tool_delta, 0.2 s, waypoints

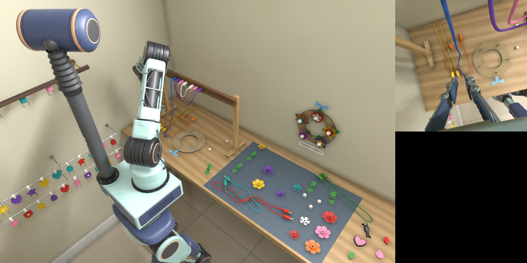R -280 926 1320, 16 97 17, 72 1 -69, 22. Base. Camera 1123, -5 65 76, 100 7 0

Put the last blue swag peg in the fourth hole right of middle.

R495497547501502500500
